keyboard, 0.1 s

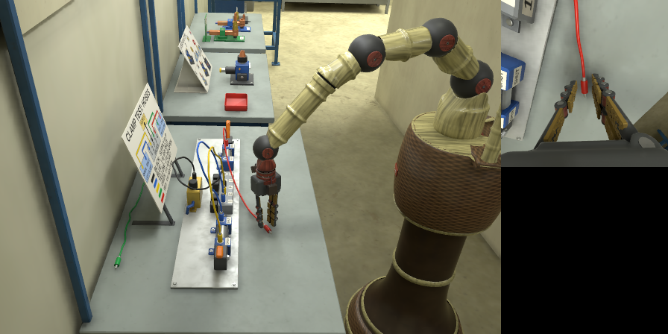R 79 993 1205, 5 100 -8, 88 0 47, 30. Base. Camera 1880, 1 54 84, 100 -3 0

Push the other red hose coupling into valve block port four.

> d1 f5 s1
